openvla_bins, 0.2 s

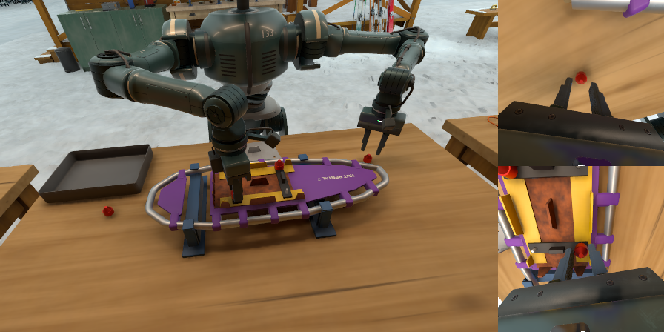R -30 56 552, 5 77 64, 30 60 -74, 28. L 378 -55 744, 4 77 64, -86 -30 42, 32. Base. Camera 501, -4 -77 -64

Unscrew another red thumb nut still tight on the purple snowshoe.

128 128 128 132 199 187 65 128 128 128 128 128 128 75 128 128 128
